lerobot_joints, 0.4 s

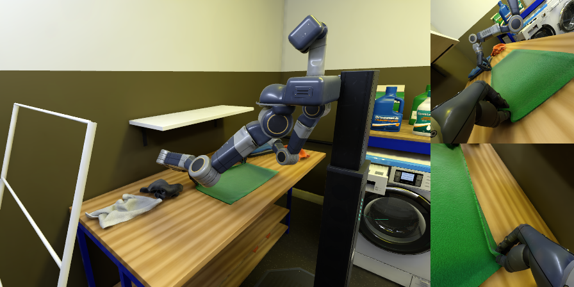R joints 3 29 19 80 15 -89 -51, 530 -261 823, -12 -6 -99, 84 53 -13, 1, tips 13 36 125, 21 52 126, 5 53 128, -13 49 122, -28 51 110. L joints 36 55 -65 47 102 -88 -98, 523 161 836, -5 -27 -96, 14 95 -28, 0, tips 15 -37 125, 22 -52 126, 3 -52 127, -13 -51 124, -28 -49 110. Torso joints 590. Base. Camera -264 912 1354, 64 -72 -28, -75 -66 -3
{"right_j1.pos": 2.8, "right_j2.pos": 28.5, "right_j3.pos": 19.5, "right_j4.pos": 80.0, "right_j5.pos": 14.6, "right_j6.pos": -89.4, "right_j7.pos": -51.4, "right_grip.pos": 1, "right_thumb_x.pos": 12.7, "right_thumb_y.pos": 36.1, "right_thumb_z.pos": 124.9, "right_index_x.pos": 21.4, "right_index_y.pos": 52.2, "right_index_z.pos": 126.2, "right_middle_x.pos": 4.8, "right_middle_y.pos": 52.9, "right_middle_z.pos": 127.7, "right_ring_x.pos": -12.9, "right_ring_y.pos": 48.6, "right_ring_z.pos": 121.6, "right_little_x.pos": -28.3, "right_little_y.pos": 50.9, "right_little_z.pos": 109.9, "left_j1.pos": 36.1, "left_j2.pos": 55.4, "left_j3.pos": -65.0, "left_j4.pos": 46.9, "left_j5.pos": 101.7, "left_j6.pos": -87.6, "left_j7.pos": -97.7, "left_grip.pos": 0, "left_thumb_x.pos": 15.1, "left_thumb_y.pos": -37.4, "left_thumb_z.pos": 125.1, "left_index_x.pos": 22.5, "left_index_y.pos": -52.5, "left_index_z.pos": 126.3, "left_middle_x.pos": 3.5, "left_middle_y.pos": -52.3, "left_middle_z.pos": 126.6, "left_ring_x.pos": -13.1, "left_ring_y.pos": -51.3, "left_ring_z.pos": 123.6, "left_little_x.pos": -27.9, "left_little_y.pos": -48.7, "left_little_z.pos": 109.5, "t1.pos": 590.2, "forward.pos": 0.0, "left.pos": 0.0, "turn_left.pos": 0.0}

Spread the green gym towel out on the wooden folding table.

{"right_j1.pos": 2.8, "right_j2.pos": 28.6, "right_j3.pos": 19.4, "right_j4.pos": 80.0, "right_j5.pos": 13.9, "right_j6.pos": -89.2, "right_j7.pos": -51.4, "right_grip.pos": 50, "right_thumb_x.pos": 15.7, "right_thumb_y.pos": 15.2, "right_thumb_z.pos": 124.0, "right_index_x.pos": 20.5, "right_index_y.pos": 81.9, "right_index_z.pos": 123.7, "right_middle_x.pos": 3.7, "right_middle_y.pos": 77.2, "right_middle_z.pos": 124.9, "right_ring_x.pos": -11.8, "right_ring_y.pos": 73.5, "right_ring_z.pos": 121.1, "right_little_x.pos": -27.5, "right_little_y.pos": 77.9, "right_little_z.pos": 109.8, "left_j1.pos": 36.5, "left_j2.pos": 55.2, "left_j3.pos": -65.0, "left_j4.pos": 47.3, "left_j5.pos": 101.1, "left_j6.pos": -87.2, "left_j7.pos": -97.4, "left_grip.pos": 0, "left_thumb_x.pos": 18.3, "left_thumb_y.pos": -69.8, "left_thumb_z.pos": 109.9, "left_index_x.pos": 18.8, "left_index_y.pos": -31.9, "left_index_z.pos": 117.2, "left_middle_x.pos": 4.5, "left_middle_y.pos": -41.9, "left_middle_z.pos": 120.9, "left_ring_x.pos": -11.4, "left_ring_y.pos": -43.6, "left_ring_z.pos": 120.3, "left_little_x.pos": -27.9, "left_little_y.pos": -48.5, "left_little_z.pos": 109.5, "t1.pos": 590.2, "forward.pos": 0.0, "left.pos": 0.0, "turn_left.pos": 0.0}
